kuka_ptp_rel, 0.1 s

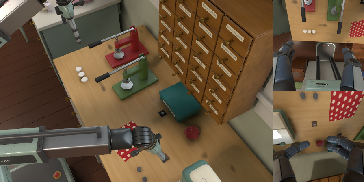R joints 23 87 177 17 -73 -119, 681 -364 180, 34 16 -93, -8 99 14, 41, tips 0 -31 130, 12 28 131, -12 28 131. L joints 4 111 155 0 -111 86, 587 206 395, 0 0 -100, 0 -100 0, 126, tips 0 75 145, 12 -74 147, -12 -74 147. Torso joints 686. Camera 424 -775 1204, 25 54 -80, 88 -47 -5

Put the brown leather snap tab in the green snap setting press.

R: PTP_REL {A1 0.03, A2 -2.09, A3 3.9, A4 1.74, A5 3.21, A6 -1.46}
R: GRIP(35.1)
R: SET_thumb({thumb_x 0.0, thumb_y -1.5, thumb_z -1.1})
